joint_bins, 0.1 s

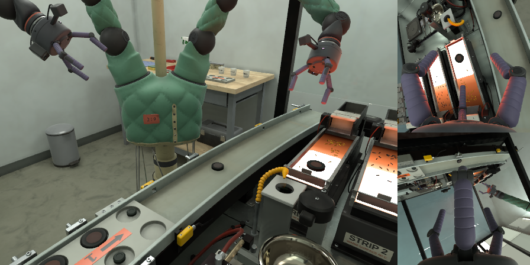R joints 17 -3 30 97 38 62 58, 471 -167 248, 17 77 -61, -99 15 -7, 100. L joints 40 12 18 90 40 50 66, 533 424 177, 53 -47 -70, -69 -73 -3, 102. Torso joints 344. Camera 1196 27 369, -91 11 -41, 12 99 1

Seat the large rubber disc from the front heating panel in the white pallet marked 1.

120 132 132 127 133 121 120 167 128 128 128 128 128 128 128 255 128
